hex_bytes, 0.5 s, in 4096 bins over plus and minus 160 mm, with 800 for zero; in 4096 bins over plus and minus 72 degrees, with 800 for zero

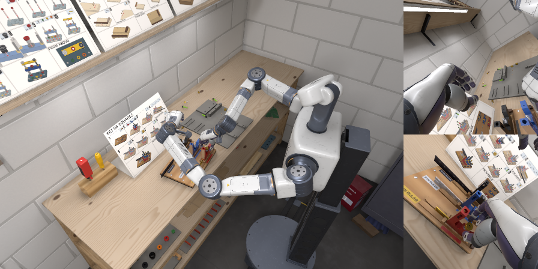R 20 1162 1083, 0 100 1, -96 0 27, 14, tips 15 26 124, 15 67 125, 6 44 74, -10 40 66, -21 39 59. L -116 989 1108, 11 82 57, -16 58 -80, 18, tips 15 -31 124, 21 -64 125, 4 -63 125, -12 -64 122, -27 -66 110. Base. Camera 1253, 0 70 72, 100 1 0

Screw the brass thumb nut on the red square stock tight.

8057FA7FF8047FC484D8F800800800800800800800800800800800800800800800800800800800800800CF1800800800800800800800800800800800800800800800800800800
